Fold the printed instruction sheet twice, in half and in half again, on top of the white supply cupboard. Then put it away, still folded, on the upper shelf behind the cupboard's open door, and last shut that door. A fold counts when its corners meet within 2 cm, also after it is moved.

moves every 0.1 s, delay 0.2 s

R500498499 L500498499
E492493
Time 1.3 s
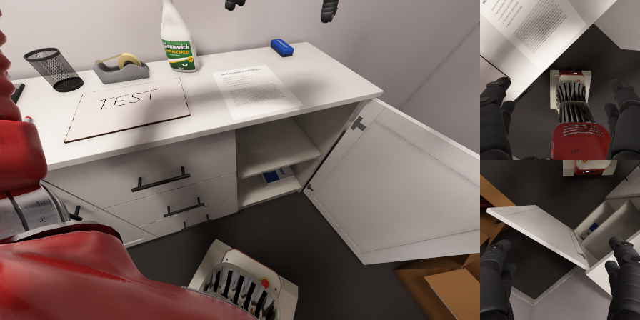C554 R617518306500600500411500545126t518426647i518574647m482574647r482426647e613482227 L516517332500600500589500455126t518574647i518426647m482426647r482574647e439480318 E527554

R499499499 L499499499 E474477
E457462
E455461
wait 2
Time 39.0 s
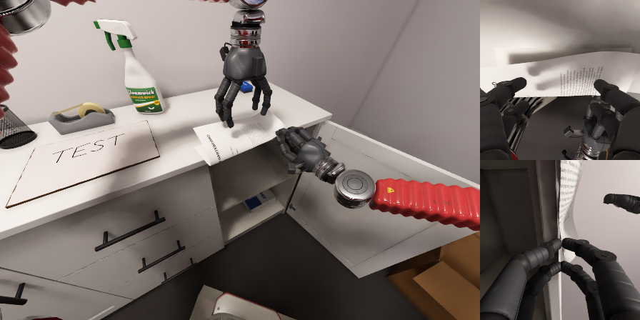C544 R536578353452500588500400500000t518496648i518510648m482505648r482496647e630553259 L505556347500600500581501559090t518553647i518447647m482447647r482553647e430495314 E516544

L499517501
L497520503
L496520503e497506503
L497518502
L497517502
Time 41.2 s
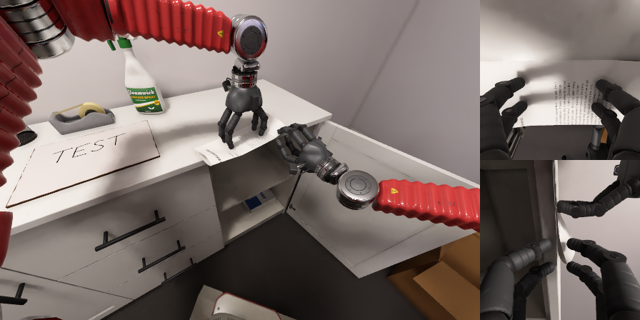C544 R537578352452500588500400500024t519479646i518519646m482519646r482482646e631552258 L504575349500600500582500557095t518556647i518445647m482445647r482554646e430503318 E516544

Rt500501500i500499500 L504502499500506500500r500504500
L503502499i500499500
Lm500501500
L500502499500501500500r500505500
L500502499
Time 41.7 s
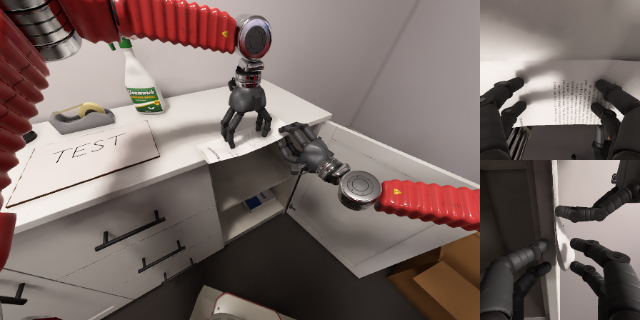C544 R537577352452500588500400500026t518479647i518521646m482522647r482479647e631552258 L507575349500600500587500549095t518555647i518444647m482444647r482554647e431503319 E516544

Lm500501500
Li500499500m500501500
Lr500505500
Rt500502500i500499500m500498500r500502500 Li500500501m500502500
R499499500t500505500i500495500m500495500r500505500
R499500501m500495500r500505500
Rt500505500i500495500m500495500r500505500
R499500500t500505500i500495500m500495500r500505500 Li500500499
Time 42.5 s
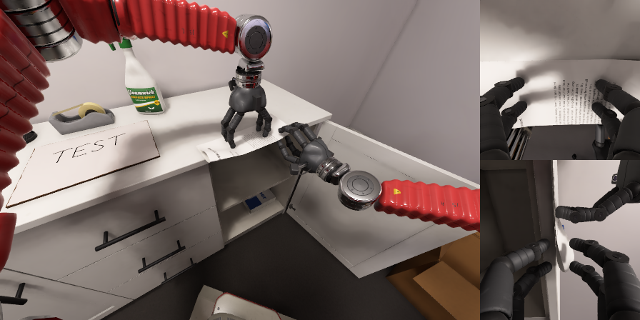C544 R537577352452500588500400500020t518482647i518519647m482519647r482482647e631552258 L507575349500600500588500548095t518555647i518444647m482445646r482556647e431503319 E516544

R499500500t500505500i500495500m500495500r500505500 Lr500502499
R499500501t500505500i500495500m500495500r500505500
Rt500505500i500495500m500495500r500505500
Rt500505500i500495500m500495500r500505500 Li500500501r500501500
Rt500505500i500495500m500495500r500506500
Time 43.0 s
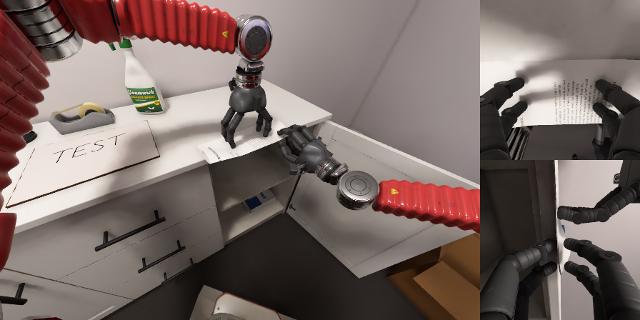C544 R537578353452500588500400500006t518489647i518511647m482512647r482489647e630553258 L507575349500600500588500548094t518555647i518445646m482445646r482557646e431504319 E516544

Rt500505500i500495500m500494500r500506500
Rt500505500i500494500m500494500r500506500 Lr500500501
Rt500507499i500493499m500492499r500507499 Lm500501501r500499500
R499499500t500504498i500495498m500494498r500505498
Rt500516492i500478489m500477488r500523488
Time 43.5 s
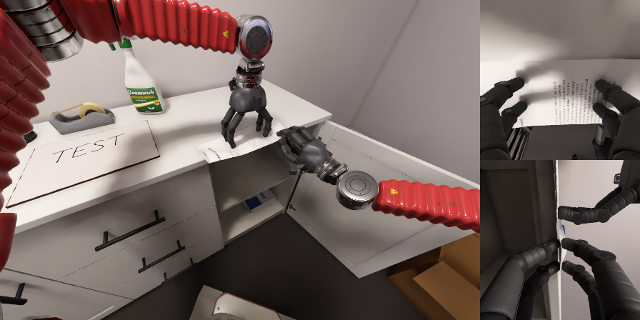C544 R537578352452500588500400500000t519493648i518509648m482508649r482493649e630553258 L507575349500600500587500548094t518555647i518445647m482445646r482557647e431503319 E516544

Rt500527484i500463476m500463475r500537475 Li500501500
Rt500534477i500454465m500455464r500546464 Lr500499500
Rr500545464
hold
hold
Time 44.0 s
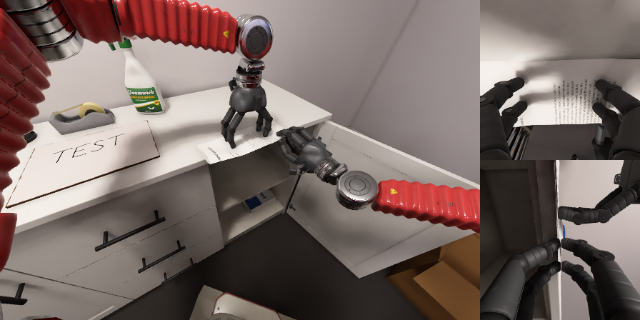C544 R536578353452500588500400500000t519495648i518508648m482507648r482495648e630553258 L507575349500600500588500548095t518555647i518444647m482445647r482556646e431503319 E516544

Lm500502500r500498501
Li500502501
hold
Lr500497501
hold
hold
Li500502500r500497500
Lr500496500
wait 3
Rt500529481i500458470m500459470r500540470
Rt500514490i500476485m500477485r500522485 Li500503501r500496501
Rt500496497i500499496m500500496r500498496
Rt500490499i500508499m500509499r500489499 Lr500495501
Rt500490500i500510500m500510500r500488500
Rm500509501r500489501
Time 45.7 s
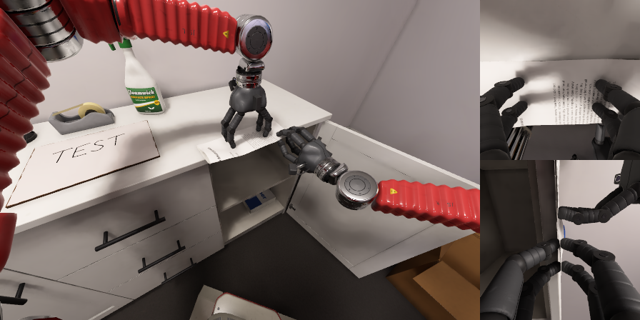C544 R536578353452500588500400500000t519493646i518508647m482507647r482494646e630553258 L507575349500600500588500548095t518555647i518444647m482445646r482556647e431503319 E516544

Rt500498500i500504500m500504500r500496500
Rm500501500
R500499499t500501500i500499500m500499500r500501500
R501499498 Li500504500
R497500495 Lr500495501
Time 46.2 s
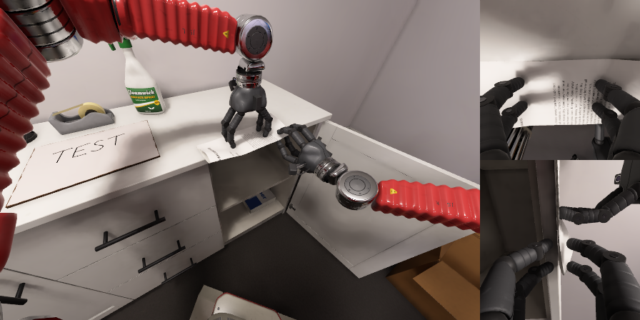C544 R536578353452500588500400500017t519484646i518517646m482517646r482483646e630553258 L507575349500600500588500548094t518555647i518444647m482445646r482556647e431503319 E516544

R489500491e496498505 L500502499500501500500
R483499489 L499502499500502500500m500501501r500494501
R481498489 L499502499500503500500
R482500489 Lt501501500
R481500489 Lr500495500
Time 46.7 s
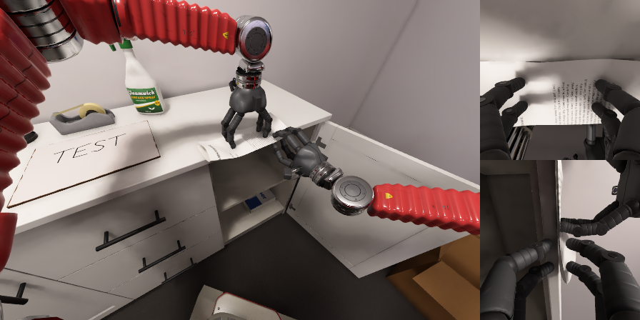C544 R531579348452500588500400500015t519484646i518516646m482516646r482484646e628553261 L507576349500600500589500546093t518555647i518446646m482445647r482555647e431504319 E516544

R485499491 Li500501501
Lt499500500r500496500
Lt499500500
Lr500497500
Lm500501500r500498500
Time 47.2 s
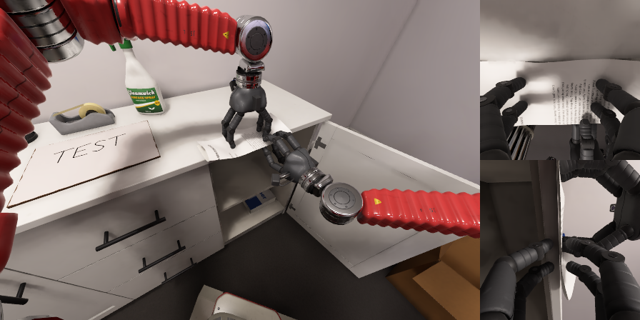C544 R525579345452500588500400500015t519484646i518516646m482516646r482484646e626554264 L507576349500600500589500546093t518555647i518446647m482445647r482553647e431504319 E516544

Li500500501
Li500499500r500499500
R504498502e501496500 Lt500502500i500497500m500499500r500502501
R511498507 Lm500498500r500503501
R516497510 Lt500503500i500496500
R518497510 Lt500501500r500503500
R518497511 Li500497500r500504500
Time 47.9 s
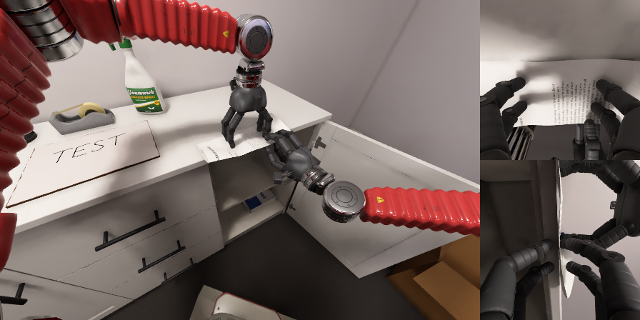C544 R528578347452500588500400500015t519484646i518516646m482516646r482484646e628552262 L507575349500600500589500546096t518557647i518445647m482444647r482554647e431504319 E516544

R518498511 Li500496499m500498499
R514498508 Lr500505499
R507498503e502496498 Lr500506499
Re499497501 Li500497500
Lr500506499
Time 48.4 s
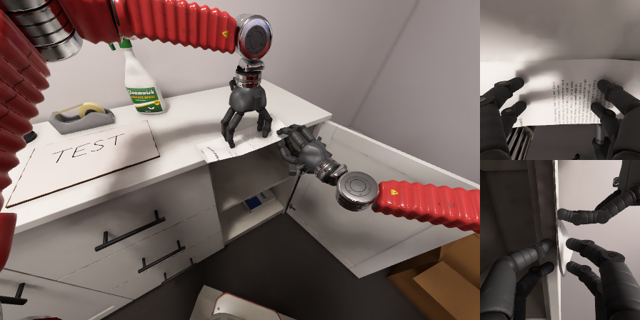C544 R536578352452500588500400500015t519484646i518516646m482516646r482484646e631553258 L507575349500600500589500545098t518557647i518443646m482443646r482554647e431504319 E516544

L500502499r500505499
hold
Lr500502500
Rt500501500i500498500m500498500r500501500
R500499500t500504500i500495500m500496500r500504500 Lr500499500
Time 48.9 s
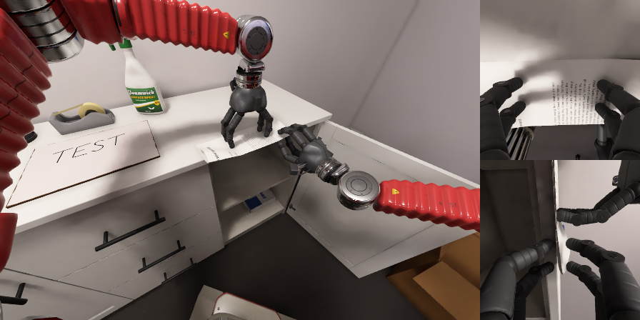C544 R537578352452500588500400500015t519484646i518516646m482516646r482484646e631552258 L507575349500600500589500545099t518557647i518443646m482442646r482560646e431504319 E516544

R500500500m500496500 Lm500500501r500499501
Rt500504500i500495500m500495500r500504500 Lt501500500r500498501
R499500499t500504500i500495500m500495500r500504500
Rt500504500i500495500m500495500r500504500 Li500499500r500497500
R500500500t500504500i500495500m500495500r500504500 Lt500497501i500506501m500506501r500494501
Rt500504500i500495500m500495500r500504500 Lt499492501i500513501m500513501r500487501
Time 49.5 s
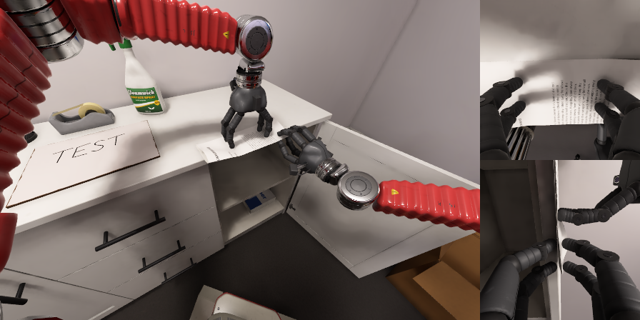C544 R537578352452500588500400500003t519490646i518509647m482510647r482489646e630552258 L507575349500600500589500545099t519557647i518442647m482442647r482559647e431504319 E516544

Rt500505500i500494500m500495500r500505500 Lt499488501i500519501m500519501r500481502
Rt500506500i500493499m500494500r500505500 Lr500483501
Rt500502499i500497499m500493499r500506499 Lt500495499i500508500m500509500r500488500
Rr500508499 Li500499500m500503500r500492500
Rt500505498i500493497m500494497r500508498 Li500498499m500502499
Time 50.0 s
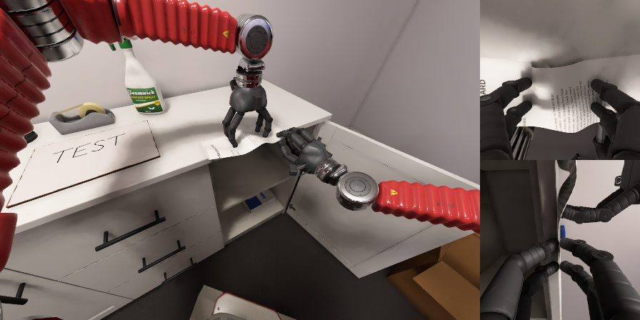C544 R537578352452500588500400500000t519492648i518507649m482506648r482491648e630553258 L507575349500600500589500546073t518547648i518458647m482454647r482549648e431504319 E516544

Rt500518492i500476488m500476487r500523488 Lt500499500i500499500
Rt500528484i500462475m500462473r500536475 Lt500498500r500496500
Rt500533478i500455464m500454463r500543465 Lm500503500
Lt500502500i500494500m500498500r500499500
Rm500456465r500542467 Lt500507500i500489500m500493500r500503499
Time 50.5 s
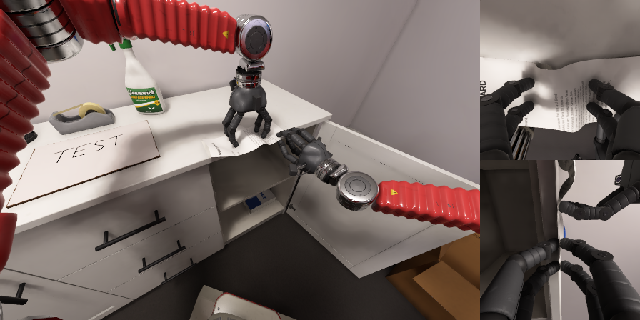C544 R537578352452500588500400500000t519493647i518507648m482505648r482494647e630553258 L507575349500600500589500546071t518545647i518458646m482455646r482548647e431504319 E516544

Lt500510500i500484500m500488500r500507500
R499498499 Lt500510500i500481500m500486500r500511500
Li500484499m500488500r500511500
Li500489499m500495500r500512500
Li500498500m500501500r500512499
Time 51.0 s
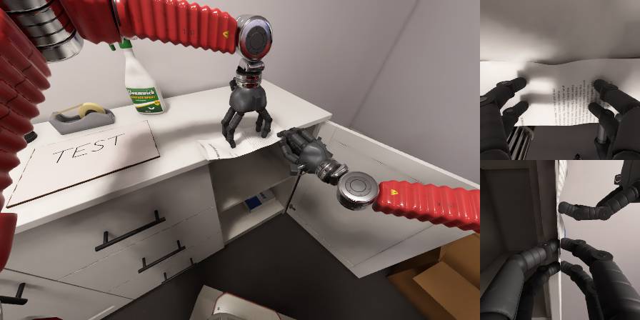C544 R537578352452500588500400500000t518494647i518507648m482505648r482494647e631552258 L507575349500600500589500546094t518554647i518444647m482444647r482550647e431504319 E516544

Li500506501r500513499
Li500508501m500503500r500514498
Li500506500r500514498
Li500506500m500503500r500507498
Lm500503500r500496500
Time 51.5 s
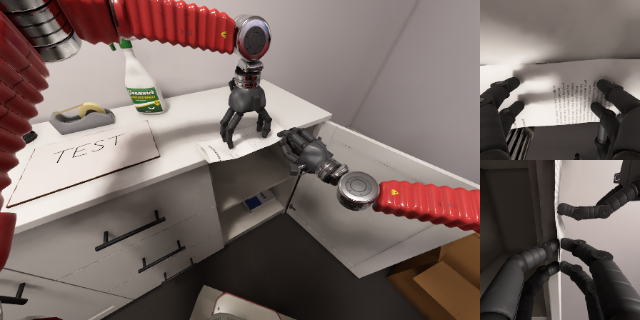C544 R537578352452500588500400500000t518494647i518507648m482505647r482494647e631552258 L506575349500600500589500546103t518557647i518438646m482440646r482562646e431504319 E516544

Li500505501m500503500r500492501
hold
Li500505501m500502501
hold
hold
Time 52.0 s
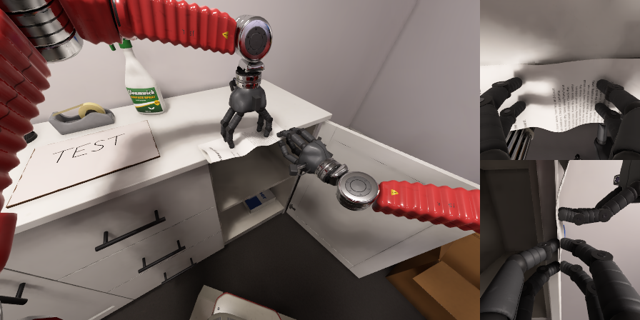C544 R537578352452500588500400500000t518494647i518507648m482505647r482494647e631552258 L506575349500600500589500546099t518557647i518442646m482443646r482559646e431504319 E516544

Li500505501r500498501
Lr500497501
Lt501501500
hold
Lt500502499r500497500
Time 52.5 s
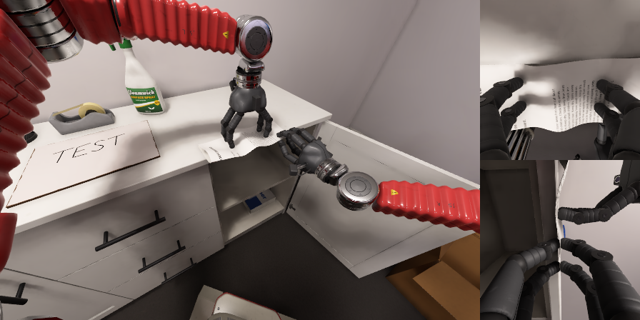C544 R537578352452500588500400500000t518494647i518507648m482505647r482494647e631552258 L507575349500600500589500546098t519557647i518443647m482443647r482558647e431504319 E516544

hold
Lr500496500
R500499500
hold
Lt500500501r500497501
Lt500499501
hold
Lr500496501
hold
Lt500499500
hold
hold
Lt500499500
hold
hold
hold
hold
hold
hold
hold
Lm500501500
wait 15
Lr500496500
hold
hold
Lr500497500
hold
hold
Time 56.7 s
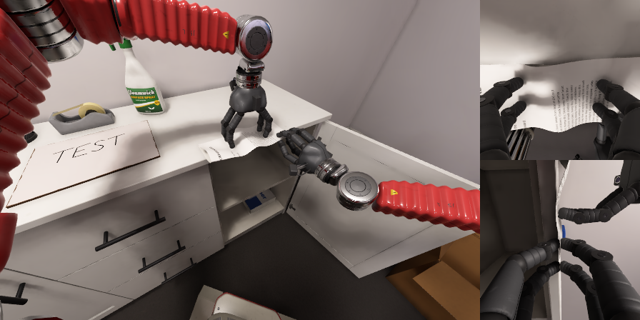C544 R537578352452500588500400500000t518494647i518507648m482505647r482494647e630553258 L507575349500600500589500546097t518557647i518444647m482443647r482556647e431504319 E516544

Lm500500501r500498501
hold
hold
Lr500499501
Li500503500m500500499r500499500
hold
Li500502500
hold
Lr500500501
Li500502501
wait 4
Li500501501r500501500
hold
Lr500501499
hold
Li500501500
hold
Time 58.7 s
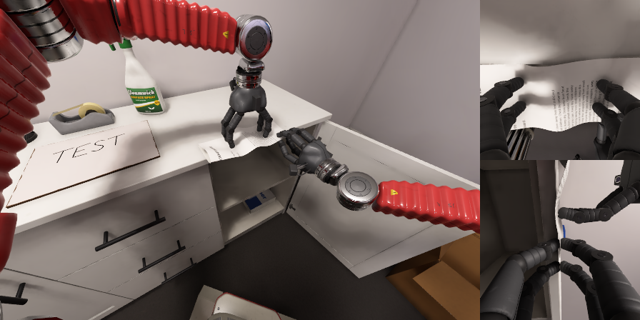C544 R537578352452500588500400500000t518494647i518507648m482505647r482494647e630553258 L507575349500600500589500546097t518557647i518444647m482443646r482556647e431504319 E516544

Lr500501500
hold
hold
Li500500501
Lr500502500
hold
hold
Lt500501500
Li500499500r500501501
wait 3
Lt500499500
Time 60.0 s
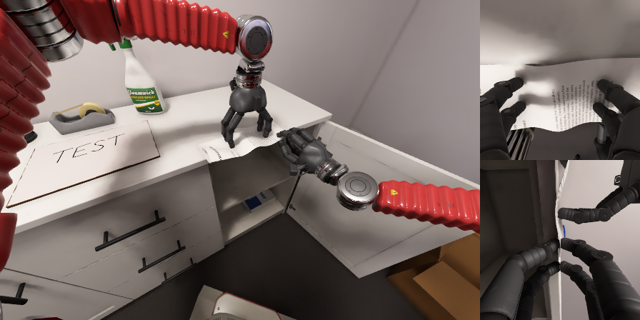C544 R537578352452500588500400500000t518494647i518507648m482505647r482494647e631553258 L507575349500600500589500546098t518557647i518443647m482443646r482557647e431504319 E516544

hold
Lr500502500
hold
Li500500499r500502499
hold
hold
Lm500500501
Li500500501
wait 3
Li500501500
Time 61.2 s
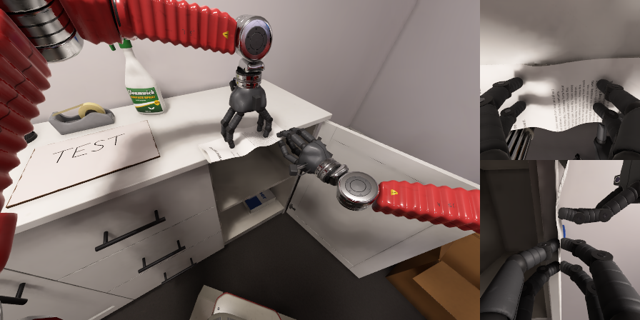C544 R537578352452500588500400500000t518494647i518507648m482505647r482494647e630553258 L507575349500600500589500546098t518557647i518443647m482443647r482557646e431504319 E516544

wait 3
Lt500501500
Lr500501500
hold
hold
Lr500501501
hold
Lt499500500
Lt500499500
hold
hold
Li500501501r500501500
hold
hold
Lr500501499
hold
Li500501500m500500499
hold
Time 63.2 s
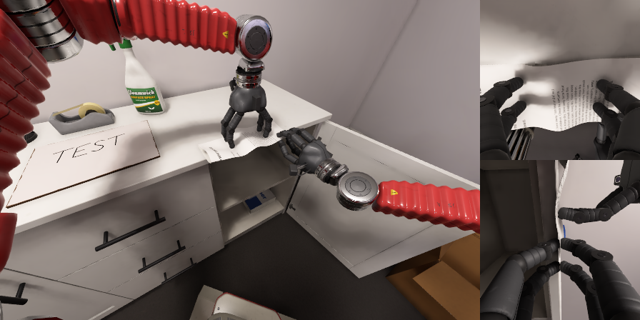C544 R537578352452500588500400500000t518494647i518507648m482505647r482494647e630553258 L507575349500600500589500546098t518557647i518443647m482443647r482557647e431504319 E516544

hold
Lt500501500
Lr500501500
hold
hold
hold
Lm500500501
hold
Li500502501r500501501
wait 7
Li500501500
hold
Lr500501499
Lm500500499
hold
hold
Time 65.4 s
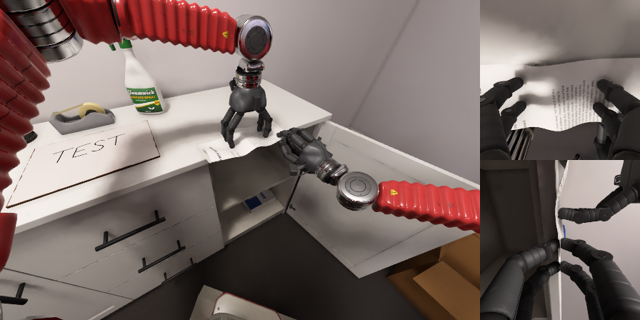C544 R537578352452500588500400500000t518494647i518507648m482505647r482494647e631553258 L507575349500600500589500546098t518557647i518443647m482443647r482557647e431504319 E516544

Li500502500
Lt500499500m500500501
hold
Lr500500501
hold
hold
Li500501501
hold
Lt500501500
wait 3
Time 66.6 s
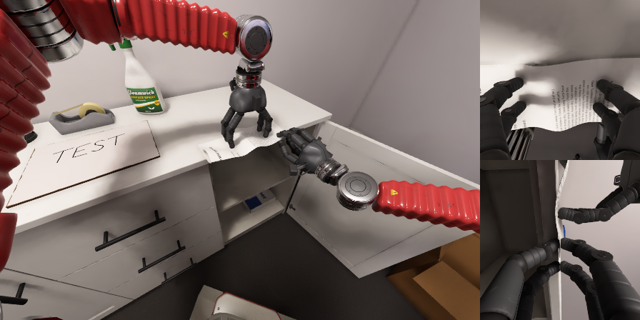C544 R537578352452500588500400500000t518494647i518507648m482505647r482494647e630553258 L507575349500600500589500546098t518557647i518443647m482443647r482557647e431504319 E516544

hold
Lr500500499
hold
hold
Li500501500
Lt500499500
Li500500501r500500501
Li500500501
hold
Li500500499
Li500500499
Lt500501500
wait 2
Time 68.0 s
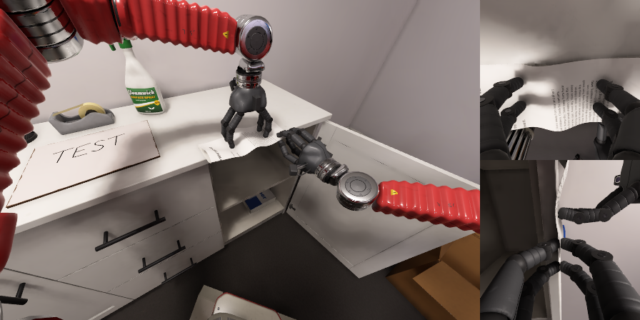C544 R537578352452500588500400500000t518494647i518507648m482505647r482494647e630553258 L507575349500600500589500546098t518557647i518443646m482443647r482557647e431504319 E516544

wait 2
Lt500499500
Lt500499500
Lt500499500
Lt500501500
Lt500501500
hold
Rt500531479i500456466m500458466r500541468
Rt500522486i500468478m500469478r500530479 Lm500501500
Rt500503496i500491493m500493494r500507494
Rt500492499i500508498m500510499r500492499
Rt500491500i500510499m500512500r500490500 Li500500501
Rt500490501i500511501m500512501r500490501 Lt500499500
Rt500496501i500506501m500506501r500495501
Ri500501500m500501500
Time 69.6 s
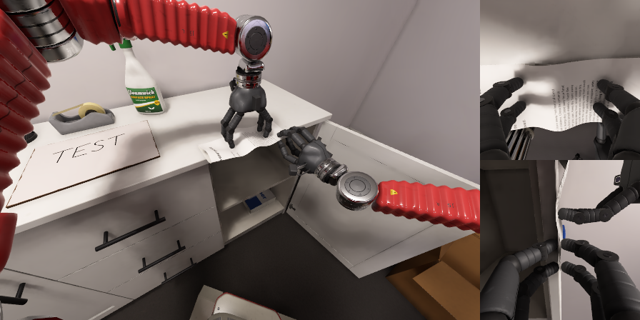C544 R537578352452500588500400500011t518486646i518513646m482513646r482487646e630553258 L507575349500600500589500545098t518557647i518443646m482443646r482557647e431504319 E516544

Rt500501500 Lr500500499
R500499499
R499499497 Lm500500501
R492499493 Lm500500501
R484499490 Lm500501500
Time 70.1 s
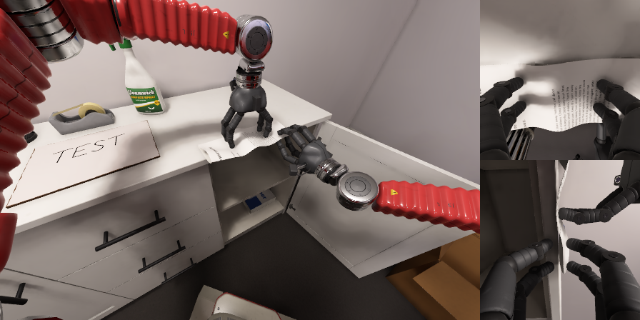C544 R537578352452500588500400500016t518483647i518516646m482516647r482483647e631553258 L507575349500600500589500545098t518557646i518443647m482443646r482557646e431504319 E516544

R481499490 Lm500501500r500500501
R482499489e491499511 Lt500501500
R481499489
R482498490
R490500494 Lr500499500
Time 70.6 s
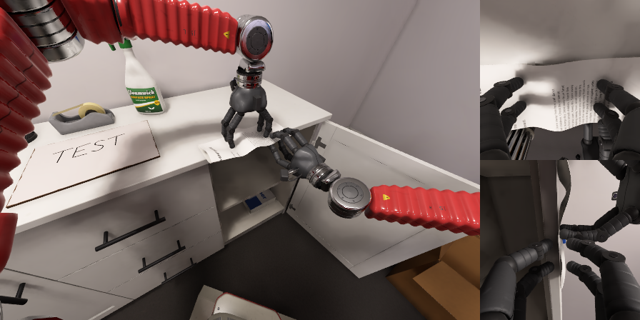C544 R528579347452500588500400500016t518483647i518516646m482516647r482483647e627553263 L507575349500600500589500545098t518557646i518443647m482443647r482558646e431504319 E516544

hold
Li500499500
Lm500500499
Rt500503500i500499501m500498500r500502500 Lt500499500
R500498500t500505500i500496501m500495500r500505500
Rt500505500m500495500r500505500 Lm500500501r500499501
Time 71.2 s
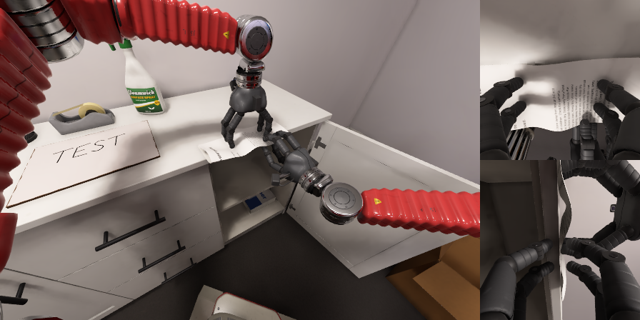C544 R525579345452500588500400500016t518484647i518516646m482516647r482484647e626554264 L507575349500600500589500545099t518557646i518443647m482443646r482558646e431504319 E516544

Rt500505500i500494500m500495500r500505500 Lm500500501
Rt500505500i500494500m500495500r500505500 Lr500498501
Rt500505500i500494500m500495500r500505500
R499498499t500505500i500494500m500494500r500506500
Rt500506500i500493499m500494500r500506500
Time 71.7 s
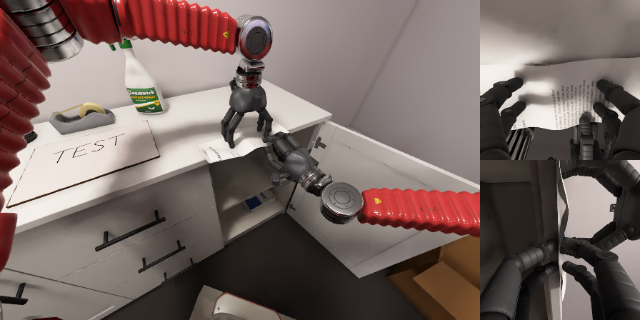C544 R525579345452500588500400500001t518492647i518509647m482509647r482491647e626553264 L507575349500600500589500545098t518557646i518443647m482443647r482557647e431504319 E516544

R499498500t500507499i500492498m500494499r500506499 Li500501500
Rt500503499i500494499m500492499r500508499 Lt500501500
Rt500516492i500477488m500478489r500521489
Rt500527484i500462475m500464476r500536476 Lr500499500
Rt500534476i500454463m500455463r500546463
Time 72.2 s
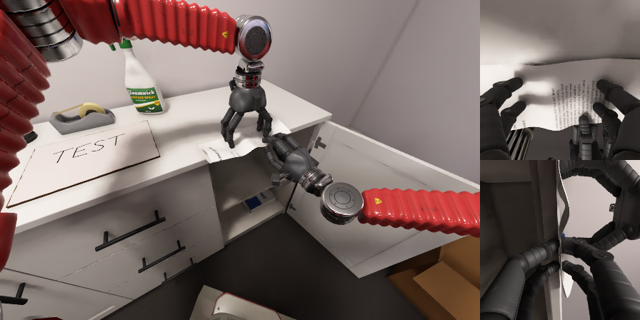C544 R525579345452500588500400500000t518493648i518508649m482507649r482492649e626553264 L506575349500600500589500546098t518556647i518443646m482443647r482557647e431504319 E516544

Ri500454464m500455464r500545464 Li500501500
Lm500501500
Rr500545465
Lt500499500i500503500m500502500r500497500
L500499499t500495500i500506500m500506500r500494500
L500494499t500492500i500510500m500509500r500491500
L500486499t500490500i500511500m500511500r500488500
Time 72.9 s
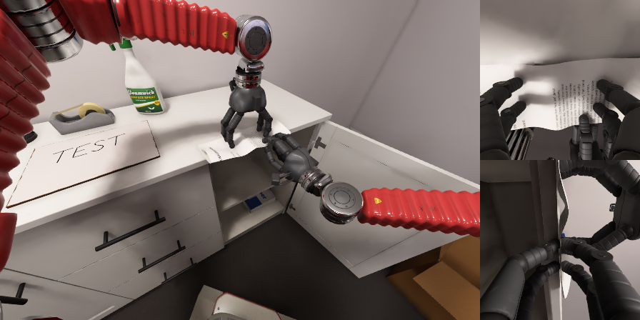C544 R525579345452500588500400500000t518494648i518507648m482507648r482492648e626553264 L507575349500600500589500546098t518556647i518443646m482443646r482557646e431504319 E516544

L500479499501499500500t500492500i500511500m500511500r500488500
L499479500t500495500i500511500m500511500r500488500
L498484501500499500500t500496500i500512500m500512500r500488500e502492496
L499489501t500495500i500512500m500512500r500488500
L500491501t500493500i500512500m500512500r500488500
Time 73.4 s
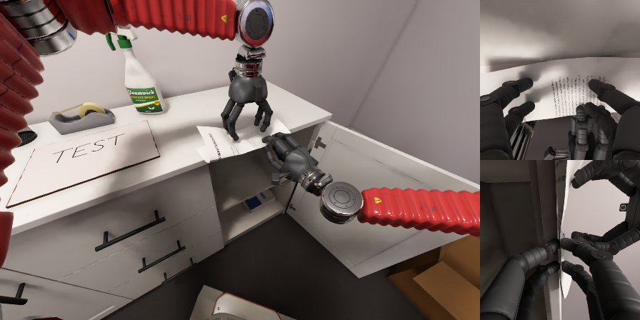C544 R525578345452500588500400500000t518494648i518507648m482507648r482492648e626553264 L506568349500600500588500547069t518544647i518459646m482459646r482540646e431500317 E516544

L499493500t500491500i500512500m500512500r500488500
L499494500500499500500t500490500i500512500m500512500r500488500
L499494500t500489500i500510500m500510500r500490500
L500495500t500489500i500504500m500505500r500495500
L500495500t500489500i500503500m500504500r500497500
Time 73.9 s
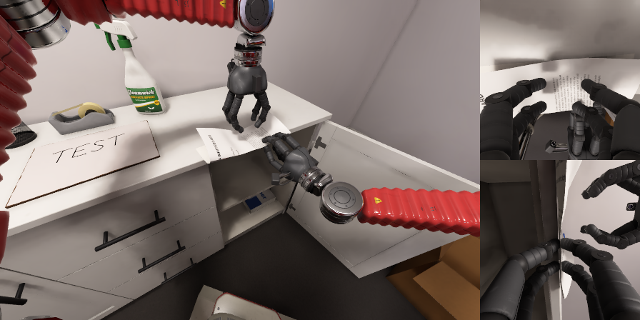C544 R525578345452500588500400500000t518494648i518507648m482507648r482492648e626553264 L506564350500600500588500548039t518532647i518477646m482477647r482523646e431499316 E516544

L499495500t500494498i500509497m500509497r500491497
L499495499t500484494i500527489m500527489r500474489
L500496499t500499501i500500501m500499501r500501501
L500496500t500499501i500500501m500500501r500500501
L500496500t500505503i500486505m500489504r500511504
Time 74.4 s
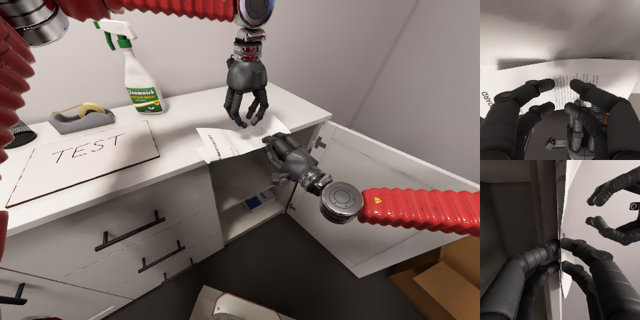C544 R525578345452500588500400500000t518494648i518507648m482507648r482492648e626553264 L506562350500600500588500548003t518514643i518495641m482494642r482506642e431498316 E516544

L499495500m500493502r500507502
hold
L499496499i500497501
L500496499
L500496500
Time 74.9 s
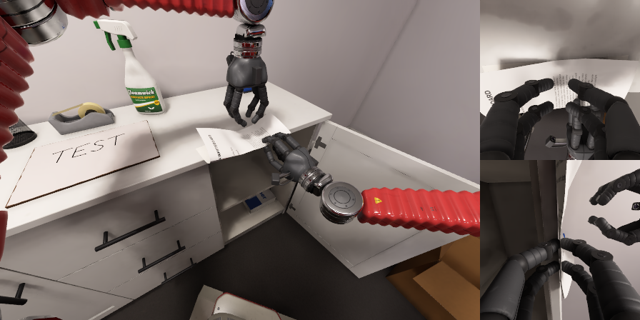C544 R525578345452500588500400500000t518494648i518507648m482507648r482492648e626553264 L506561351500600500588500548019t518518646i518483646m482483647r482517646e431498316 E516544

L500496500
hold
hold
L499499498500498500500
R499498500500501500500 L497499498500492500500
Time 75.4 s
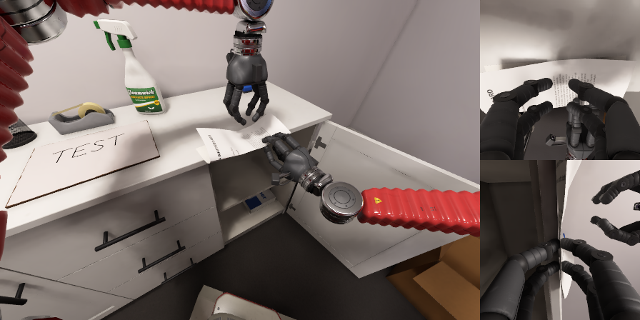C544 R525578345452500588500400500000t518494648i518507648m482507648r482492648e626553264 L506560351500600500588500548020t518518646i518482646m482482647r482518647e431498316 E516544

R499498500500503500500 L494499497500486500500
R498498500500504500500 L493499497500483500500
R497499501500504500500 L493500497500482500500
R498499501500504500500 L493500497500482500500
R499499501500504500500 L493499497500482500500
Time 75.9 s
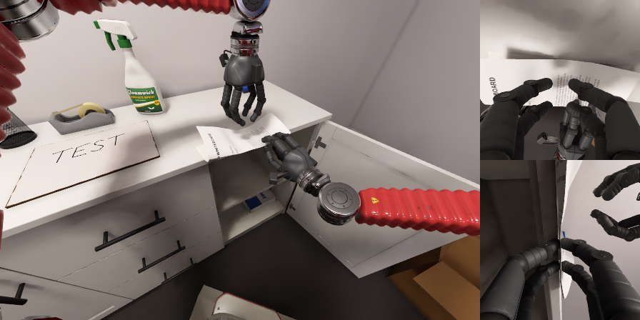C544 R524578345455500589500400500000t518494648i518507648m482507648r482492648e624553266 L504560350500600500578500563020t518518646i518482646m482482647r482518647e429497315 E516544

R499498500 L493498496500482500500e496492494
L493499496500482500500
R500498499 L493499496500483500500
L493500497500482500500
L493500497500482500500
